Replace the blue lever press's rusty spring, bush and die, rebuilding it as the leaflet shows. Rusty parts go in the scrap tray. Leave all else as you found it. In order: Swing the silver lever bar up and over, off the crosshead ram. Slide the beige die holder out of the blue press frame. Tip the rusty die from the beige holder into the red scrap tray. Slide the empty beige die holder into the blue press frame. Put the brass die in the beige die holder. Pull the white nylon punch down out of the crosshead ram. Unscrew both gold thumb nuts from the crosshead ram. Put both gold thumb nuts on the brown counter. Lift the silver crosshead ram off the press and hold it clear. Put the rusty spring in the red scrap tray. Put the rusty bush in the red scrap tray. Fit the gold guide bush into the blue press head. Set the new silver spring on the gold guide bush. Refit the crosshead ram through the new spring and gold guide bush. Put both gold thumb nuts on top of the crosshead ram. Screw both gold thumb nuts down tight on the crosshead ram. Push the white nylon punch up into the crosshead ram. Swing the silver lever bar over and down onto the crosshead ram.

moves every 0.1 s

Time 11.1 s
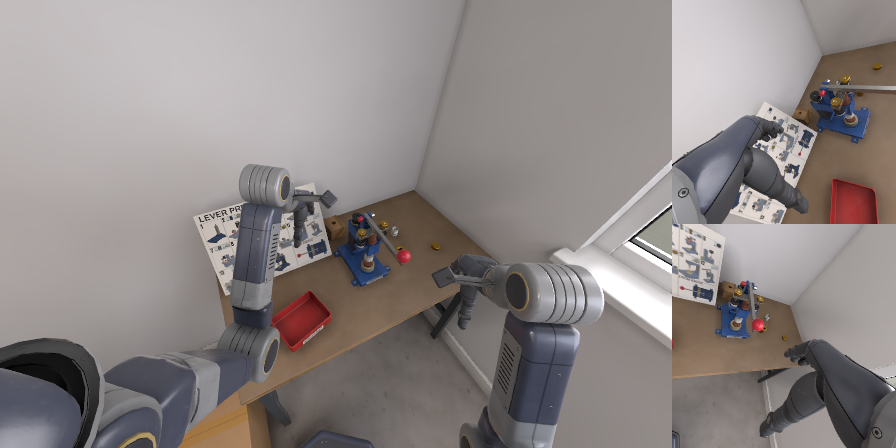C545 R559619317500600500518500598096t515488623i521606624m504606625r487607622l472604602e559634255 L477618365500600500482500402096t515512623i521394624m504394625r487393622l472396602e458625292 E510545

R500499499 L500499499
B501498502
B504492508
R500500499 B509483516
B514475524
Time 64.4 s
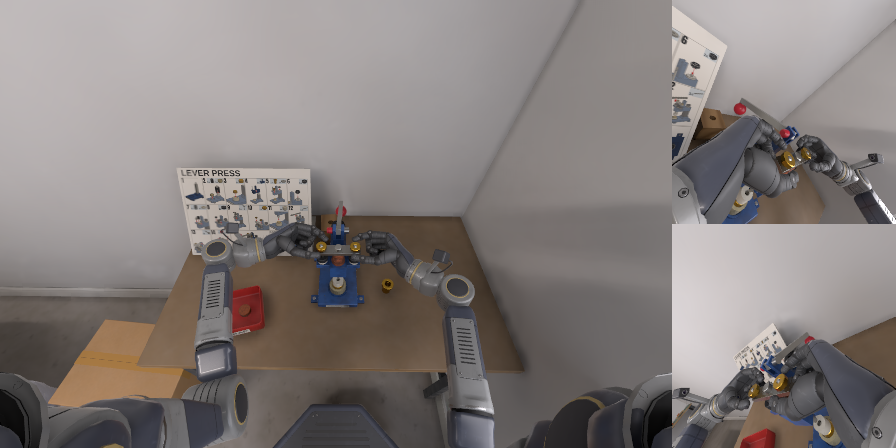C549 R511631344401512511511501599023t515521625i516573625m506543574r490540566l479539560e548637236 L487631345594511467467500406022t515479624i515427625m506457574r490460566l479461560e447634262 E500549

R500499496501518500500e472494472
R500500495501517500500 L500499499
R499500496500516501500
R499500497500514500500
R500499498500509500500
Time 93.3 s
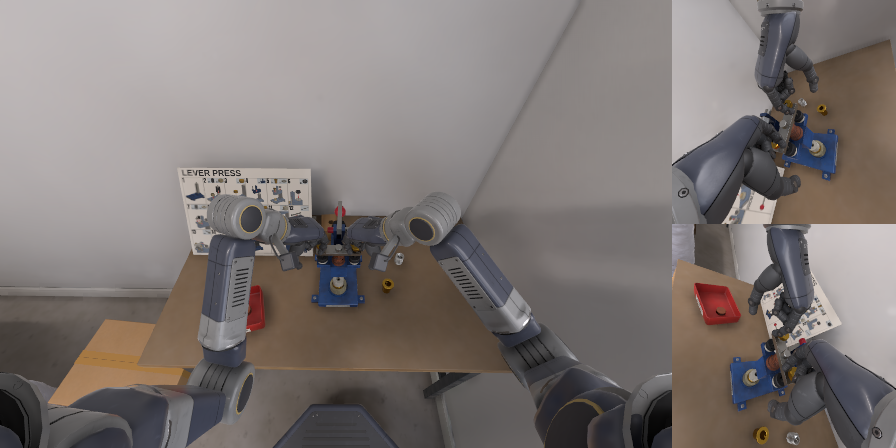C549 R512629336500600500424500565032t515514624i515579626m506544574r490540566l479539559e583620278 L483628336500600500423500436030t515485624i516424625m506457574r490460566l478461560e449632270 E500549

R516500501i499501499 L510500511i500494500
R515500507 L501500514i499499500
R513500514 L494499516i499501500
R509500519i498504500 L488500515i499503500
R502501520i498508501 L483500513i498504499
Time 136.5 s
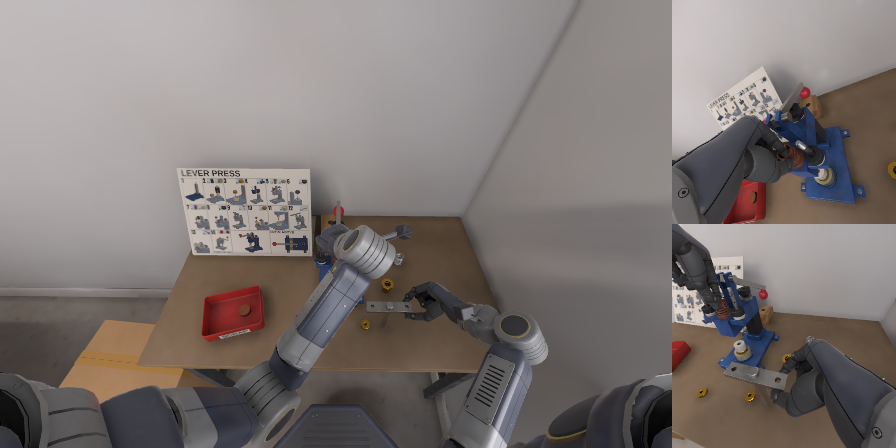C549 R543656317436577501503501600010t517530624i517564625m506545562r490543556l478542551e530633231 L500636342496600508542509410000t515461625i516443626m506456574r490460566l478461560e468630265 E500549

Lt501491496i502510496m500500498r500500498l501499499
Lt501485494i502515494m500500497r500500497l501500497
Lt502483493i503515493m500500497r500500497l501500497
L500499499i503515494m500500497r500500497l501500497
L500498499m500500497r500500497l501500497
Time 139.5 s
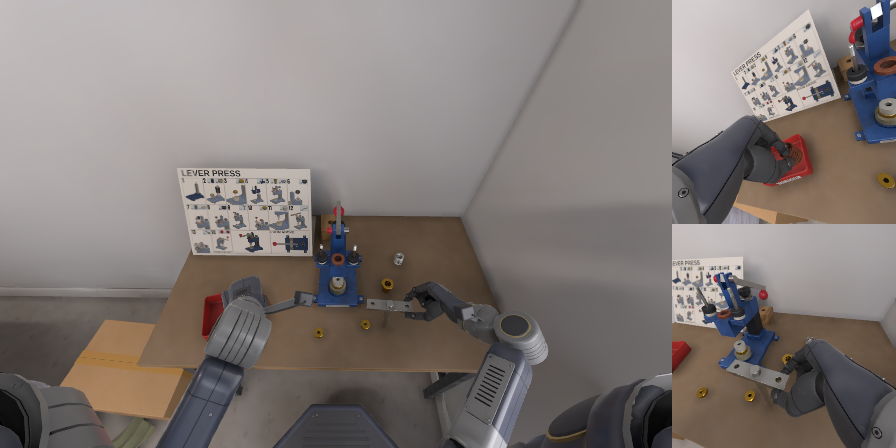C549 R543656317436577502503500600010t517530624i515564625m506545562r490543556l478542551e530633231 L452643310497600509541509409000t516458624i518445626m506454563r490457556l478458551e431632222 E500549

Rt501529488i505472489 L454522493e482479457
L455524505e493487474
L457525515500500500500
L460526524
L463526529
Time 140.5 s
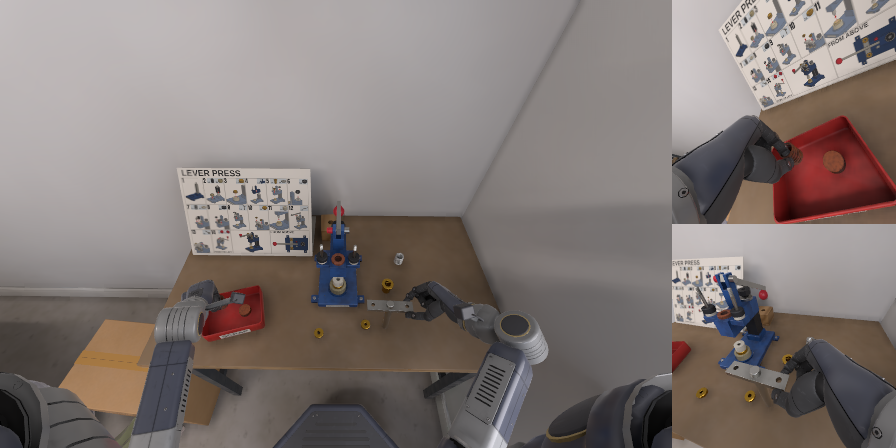C549 R543656317437577501503501600010t516530624i515565625m506545562r490543556l478542551e530633231 L415675326498600508542508409000t516458624i518445626m506454563r490457556l478458551e436633220 E500549

L502520500
L502509500
hold
Rt501528488i505471488
hold
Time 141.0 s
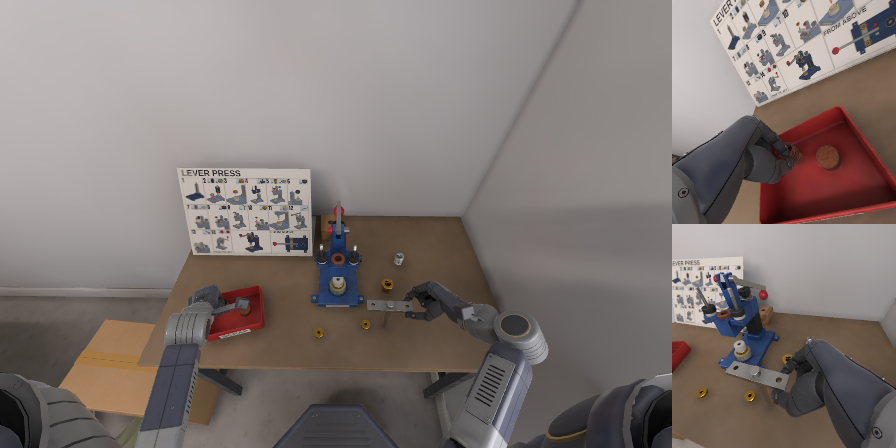C549 R543656317437577502503500600010t516530624i515565625m506545562r490543556l478542551e530633231 L415680326498600509541509409000t516458624i518445626m506454563r490457556l478458551e436633220 E500549

L500500499500500499500
hold
hold
Rt506525490i501473489 L501499499t504489496i501512495
Rt507522492i500476490 Lt501496499i500504499
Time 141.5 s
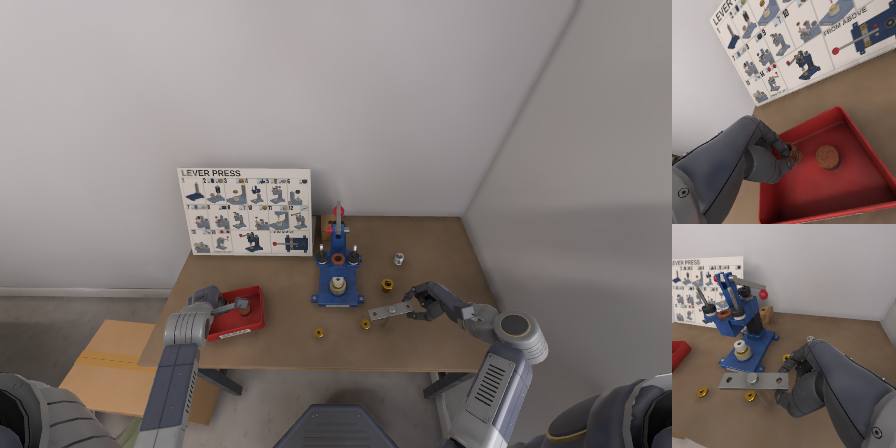C549 R543656317437577501503501600009t511532623i519565626m506545562r490543556l478542551e530633232 L416680326499600509542508409000t517458624i518445626m506454563r490457556l478458551e436633220 E500549

Rt507519493i500478492 Lt500501500i500499500
Rt507518494i501480493 Lt500502500i500498500
Rt504518494i503481494 Lt500503500i500497500
Rt503517494i503482494 Lt500503500i500496500
Rt502517495i503483495 Li500497500
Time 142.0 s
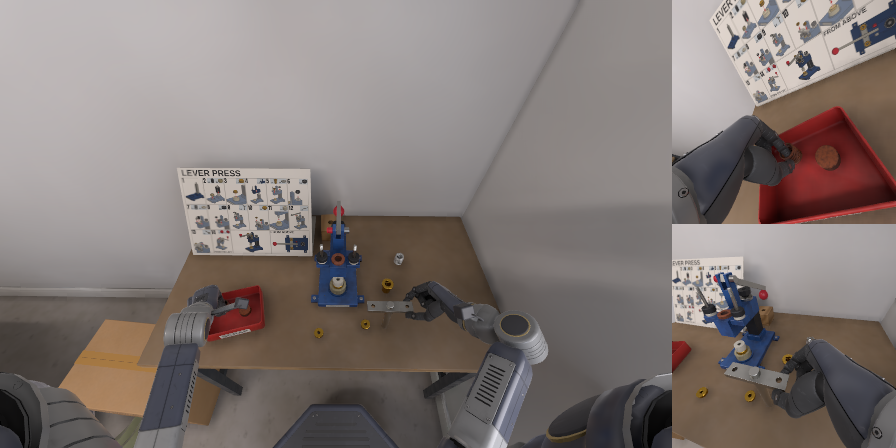C549 R543656317437577501503500600010t516530623i515565625m506545562r490543556l478542551e530633231 L416680326499600509542508409000t516462624i517442626m506454563r490457556l478458551e436633220 E500549

Lt499503500i499498500m500502504r500501502l500501504
Rt502516495 Lm500503505r500502506l500501503
Lt499502500m500501505r500501504l501502505
Li499500500m500500503l500500503
Ri502484495 Lt500501500m500500502r500500502l500500503
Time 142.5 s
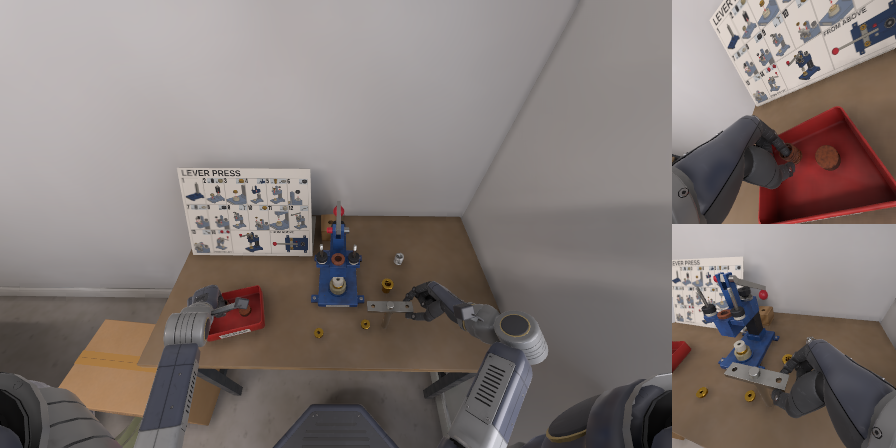C549 R543656317436577501503501600010t516530624i516565625m506545562r490543556l478542551e530633231 L416680326499600509542508409002t515465624i516440626m506457568r490459561l479460556e436633220 E500549

L500498499m500500502l500500503
L500488499m500500502r500500502l500500502e496499499
L501478499m500500502r500500502l500500501
L501474499m500500502l500501501
L501475499m500500502r500500502
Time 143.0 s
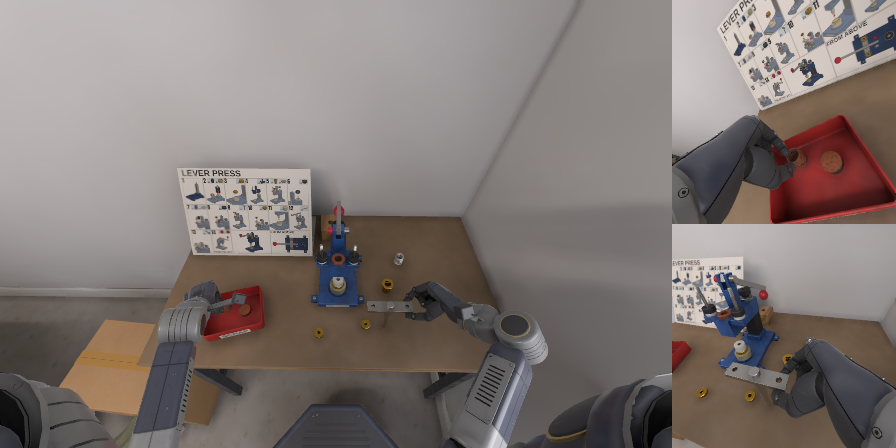C549 R543656317437577501503500600010t516530624i515565625m506545562r490543556l478542551e530633231 L416673326499600509542508409002t515466624i516440626m506457571r490459564l478460559e435633220 E500549

L501484499m500500502
L500494499m500500502r500501501l501500501
Lr500501501
hold
L502499499
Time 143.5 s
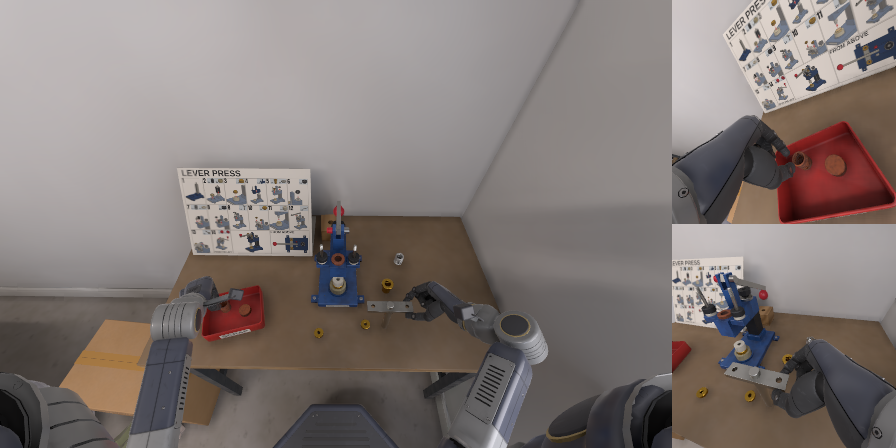C549 R543656317436577501503500600010t516530624i515565625m506545562r490543556l478542551e530633231 L416669326499600509542508409002t515466624i516440626m506457574r490460566l479461560e436633221 E500549

L509495497500497501500
L519490496500493501500m500500501
L530485493499488501500
L540480492498484501500
Rt501515496 L544477491498483501500
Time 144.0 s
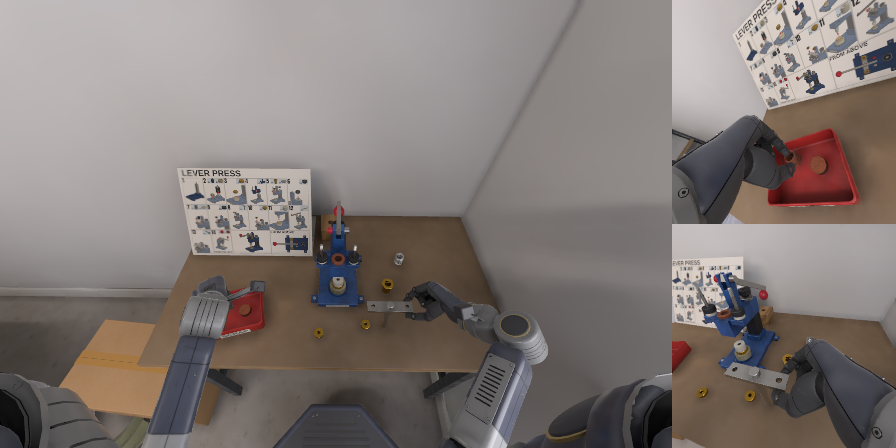C549 R543656317437577501503500600010t516530624i515565625m506545562r490543556l478542551e530633231 L426664324496600507553508416002t515466624i516440626m506457574r490460566l479461560e435633223 E500549

L546476491499482501500
L546476491499482501500
L546476491498482501500
L546477493497485501500
L546476497497490502500
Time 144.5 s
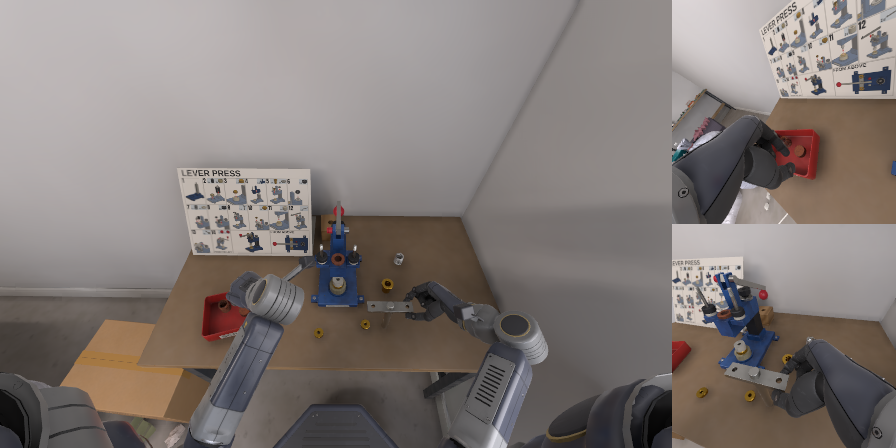C549 R543656317437577501503501600011t515529624i515565625m506545562r490543556l478542551e530633231 L450651320492600504577508437002t515466624i516440626m506457574r490460566l479461560e444637240 E500549

L546477506498500502500
L545478513498509501500
L543478518498515501500
L542478520498517501500e530492524
L542478520498518501500
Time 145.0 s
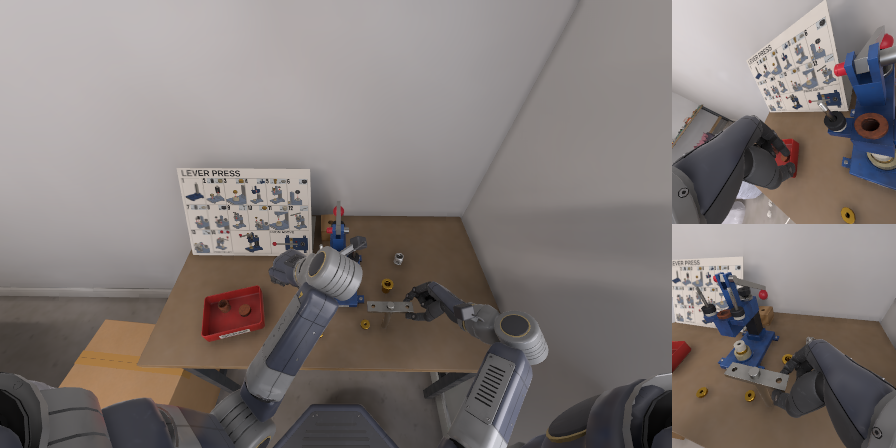C549 R543656317436577501503501600011t515529624i515565625m506545562r490543556l478542551e530633231 L474639326489599502570509430002t515466624i516440626m506457574r490460566l479461560e460634257 E500549

L542478520498518501500
L542479520499518501500
L540482520499518500500
L532497518499515500500
L522514516500511500500
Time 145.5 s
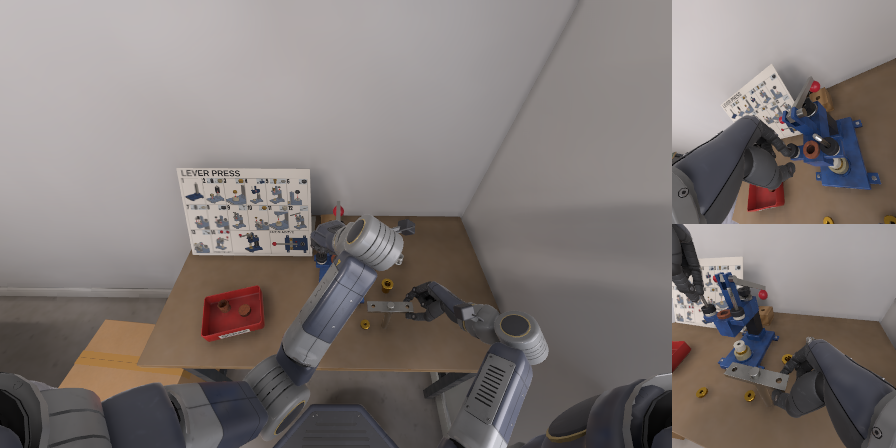C549 R543656317436577501503501600011t515529624i515565625m506545562r490543556l478542551e530633231 L497630338487599502541507409002t515466624i516440626m506457574r490460566l479461560e472627268 E500549

L510522511501506500500
L501521505
L498514501500500499500
hold
hold
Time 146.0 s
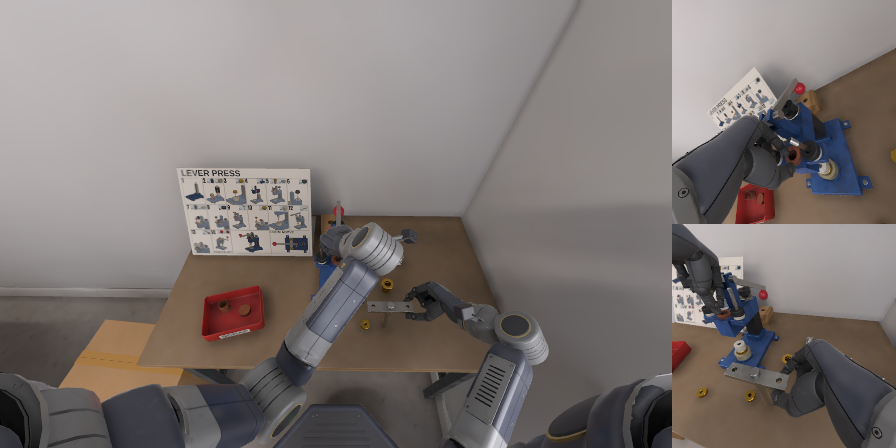C549 R543656317436577501503501600011t515529624i515565625m506545562r490543556l478542551e530633231 L500638342487599503537507407002t515466624i516440626m506457574r490460566l479461560e470629266 E500549

hold
hold
L499501499
L499506499
L498512499
L498513499
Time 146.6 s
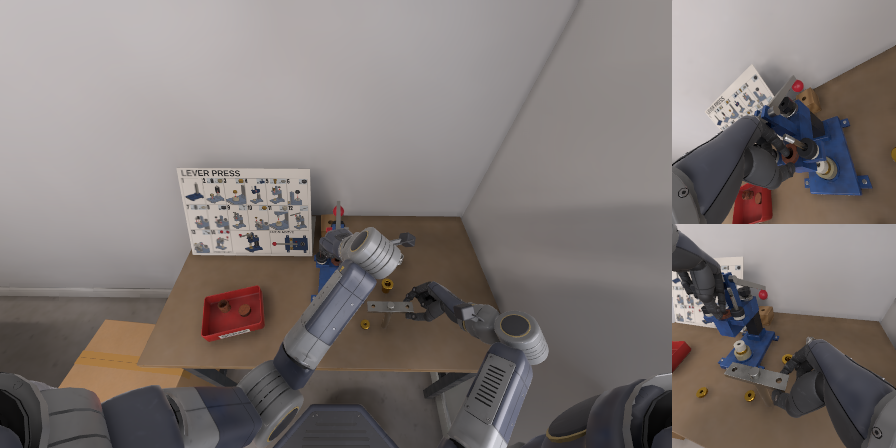C549 R543656317436577501503501600011t515529624i515565625m506545562r490543556l478542551e530633231 L500642342487599503537507407002t515466624i516440626m506457574r490460566l479461560e469629265 E500549

L499511499
L499507499
hold
hold
L500502499t500496500i501506500
hold
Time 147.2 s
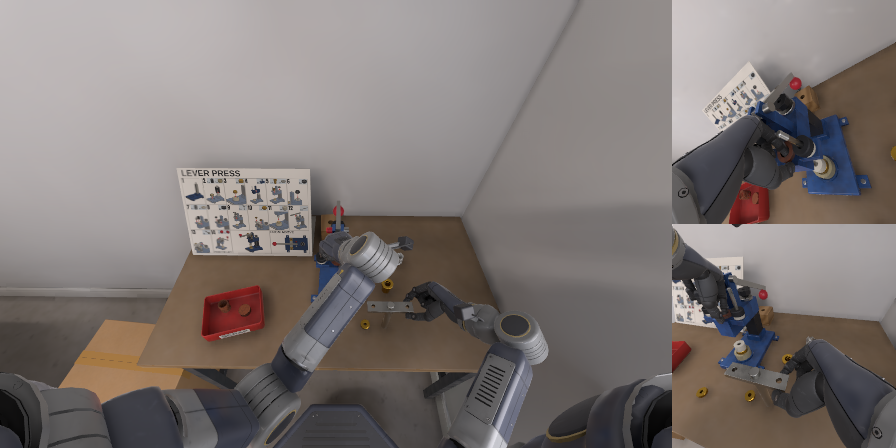C549 R543656317436577501503500600011t515529624i515565625m506545562r490543556l478542551e530633231 L500644342488599503537507407002t515466624i516440626m506457574r490460566l479461560e468630264 E500549

L499502500t500496500i500507499
Lt501495500i500501499
Lt501496499i501506498
Lt502488496i502514496m500500498r500500498l500500498
L499502500t503481492i504521491m500500497r500500497l500500497
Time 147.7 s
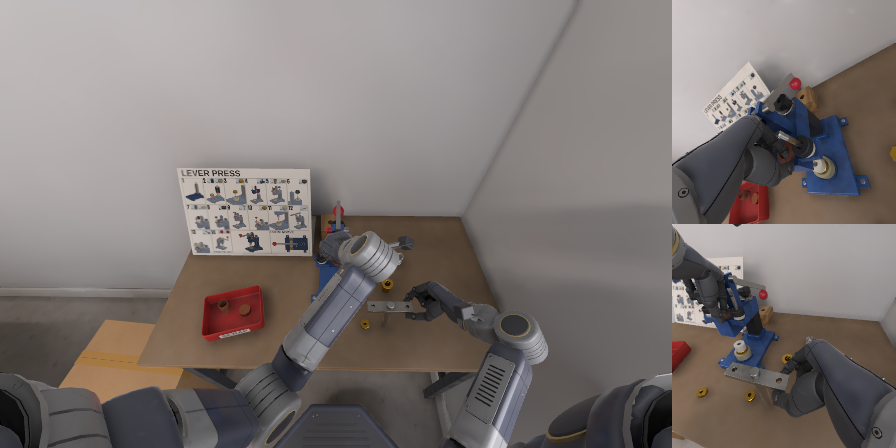C549 R543656317436577501503500600011t515529624i515565625m506545562r490543556l478542551e530633232 L500644342488599503537507407000t514464624i516445626m506457573r490460565l479461559e468630265 E500549

L499500499t503478491i504523490m500500497l501500497
L499499499i504523490m500500497r500500497l501500497
L500498499m500500497r500500497
L500497499m500500497l500500498
L500497499m500500497r500500497l500500498
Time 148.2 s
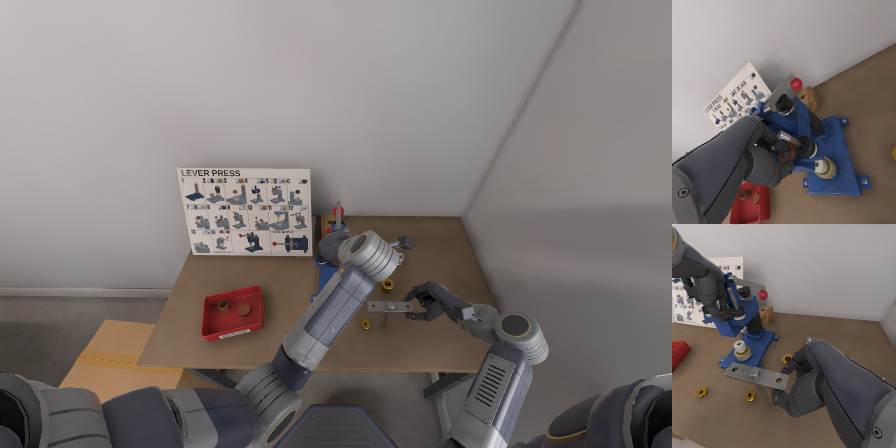C549 R543656317436577501503501600011t515529624i515565625m506545562r490543556l478542551e530633231 L500643342487599502537507407000t514463624i518445626m506457569r491460561l479461555e468630264 E500549

L500497499
L501496498t504479492m500500497r500499497l500499498
L501495498
L501494499m500500497r499499498l500499498
L500493499
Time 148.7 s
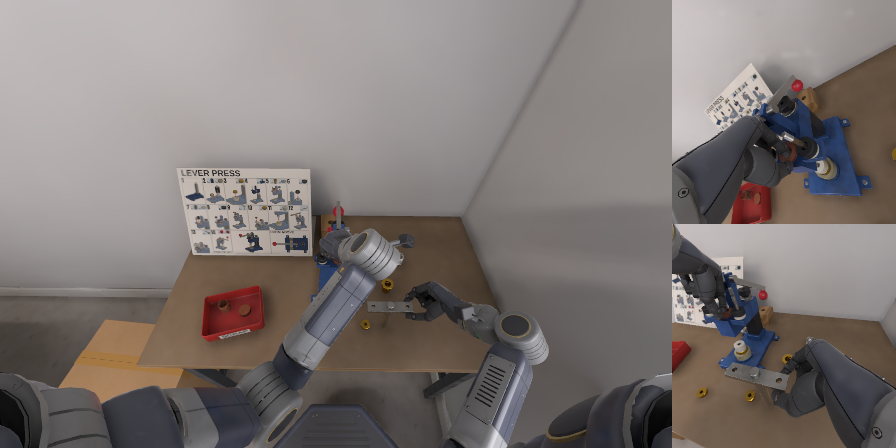C549 R543656317436577501503501600011t515529624i515565625m506545562r490543556l478542551e530633231 L500642342487599503537507407000t513462624i518446626m506457564r490459557l479459552e469630265 E500549

L500490499
L500486499t506479492m500499499r500498499l500499499
L500484499
L499484498t506485495i501516494m500498499
L499486498t505490497i500510496
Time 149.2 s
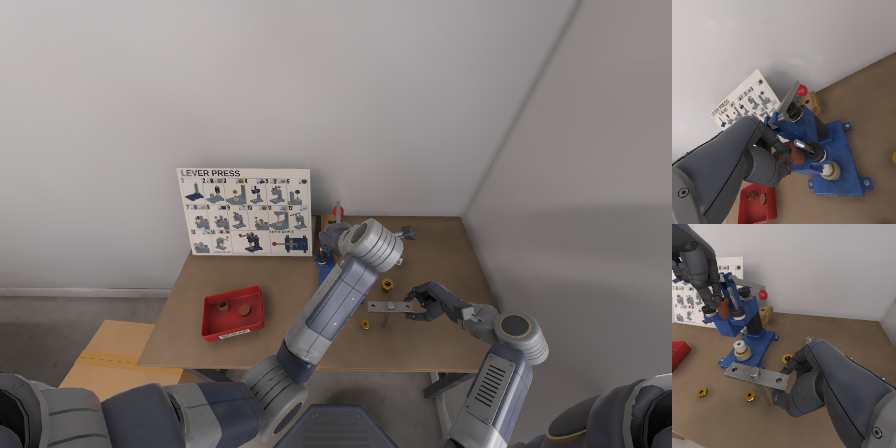C549 R543656317436577501503501600011t515529624i515565625m506545562r490543556l478542551e530633231 L500634342488599503537507407000t513462624i516445626m506455563r490457556l478458551e471628267 E500549

L499489499t506489497i501512496
Rt501516495 L499493500t505486496i502514495
L499496499t505484494i503516493
Lt504482493i504519492
Lt504480492i504520491
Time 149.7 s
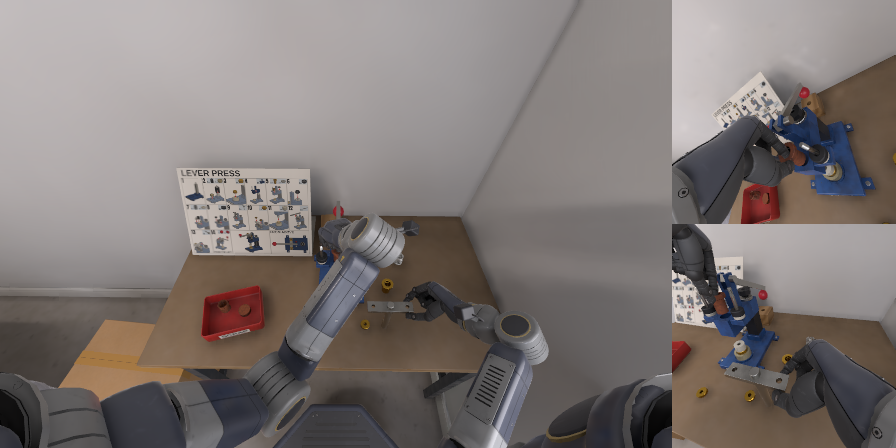C549 R543656317436577501503501600011t515529624i515565625m506545562r490543556l478542551e530633231 L500632342487599503537507407000t515463624i516445626m506454563r490457556l478458551e472627268 E500549

Lt503478491i504522490
hold
hold
L496492496t505481492i503520491
L492487490501500500500t505483493i502519492
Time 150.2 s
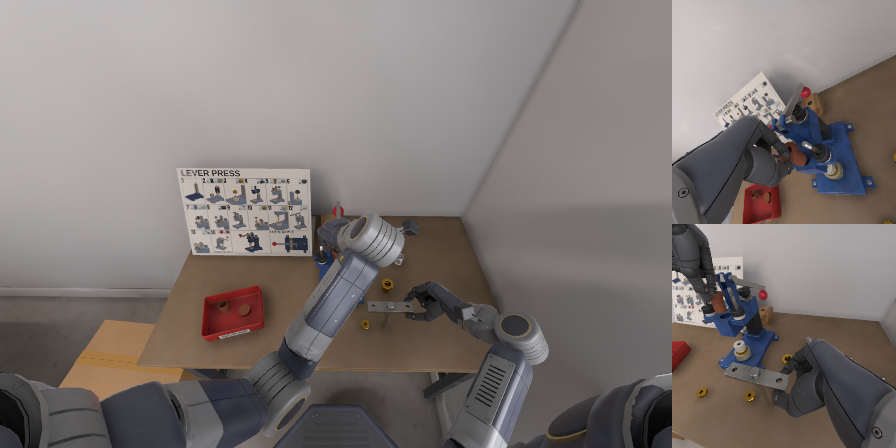C549 R543656317436577501503501600011t515529624i515565625m506545562r490543556l478542551e530633231 L499630341487599503537507407000t513462624i517446626m506454563r490457556l478458551e472627268 E500549

L482495479t506484494i502518493
L472509469501500500500
L467516464t506486495
L467517463501500500500i503517493
L467517464t504486495
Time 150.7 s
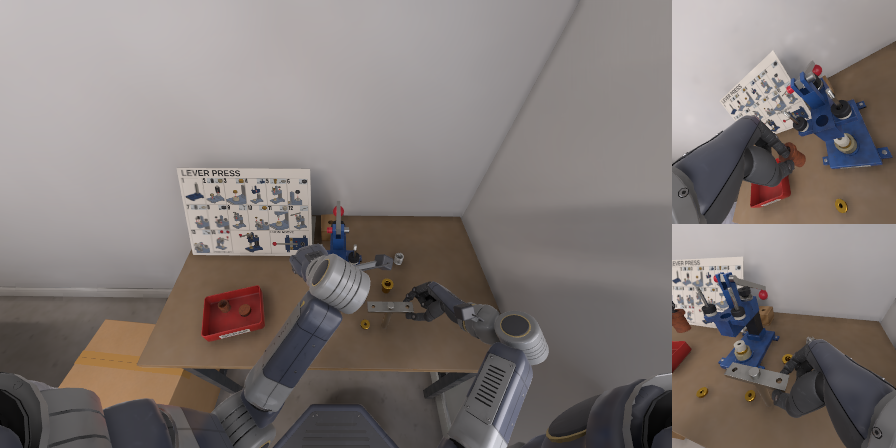C549 R543656317436577501503501600011t515529624i515565625m506545562r490543556l478542551e530633231 L484636324488599505536509407000t516462624i516445626m506454563r490457556l478458551e459635255 E500549

L466518466501500501500
L463520472501500501500
L459522479
L457523491501500500500
L457524503502500501500
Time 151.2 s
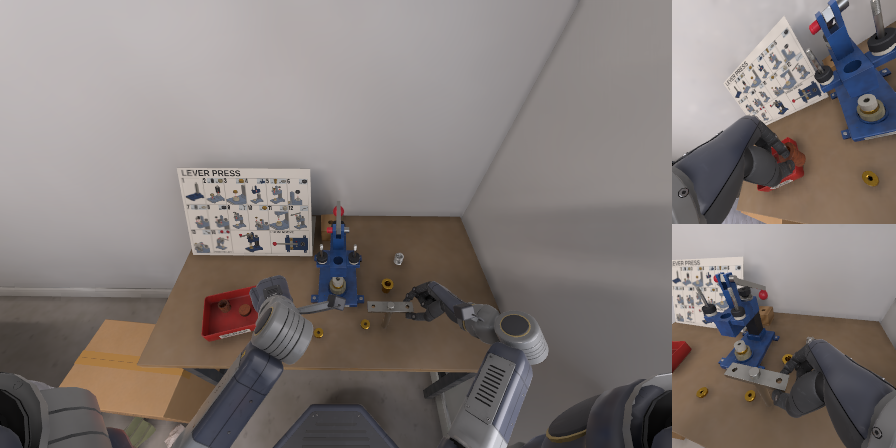C549 R543656317436577501503501600011t515529624i515565625m506545562r490543556l478542551e530633232 L463648314487599507536511407000t516462624i516445626m506454563r490457556l478458551e436636233 E500549

L459523515
L461521523t502486495i503516494
L463520528502500500500
L465520530
L467523529502500501500
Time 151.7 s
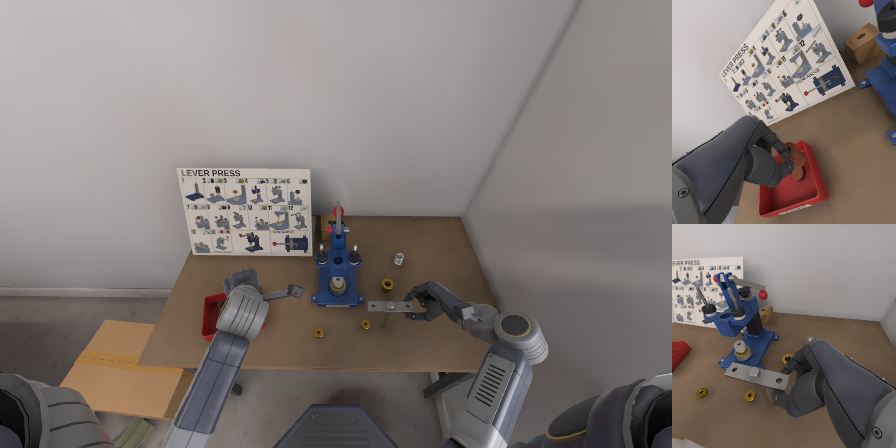C549 R543656317436577501503501600011t515529624i515565625m506545562r490543556l478542551e530633231 L444659326487599509536513408000t515462624i517445626m506454563r490457556l478458551e435634226 E500549

L472527525
L483533515
L493536506e496499498
L499529501
L501518500501500500500
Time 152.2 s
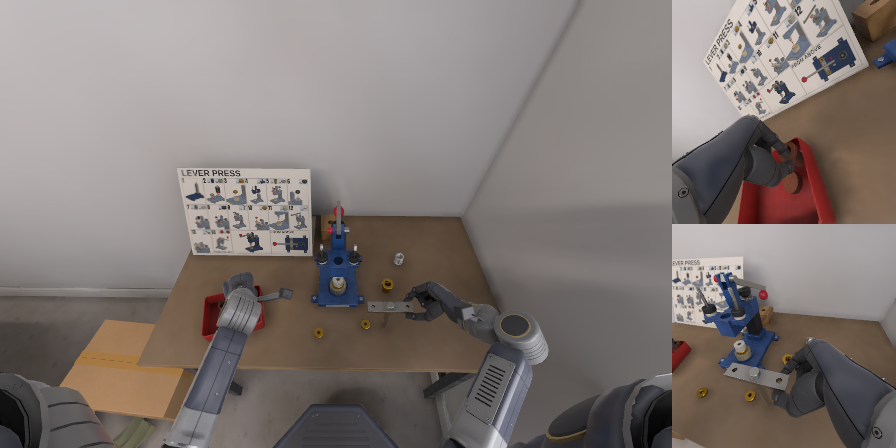C549 R543656317437577501503501600011t515529624i515565625m506545562r490543556l478542551e530633231 L435676334486599509536514408000t515462624i517445626m506454563r490457556l478458551e437635227 E500549

L501508499
hold
hold
hold
Lt501493498i501508497
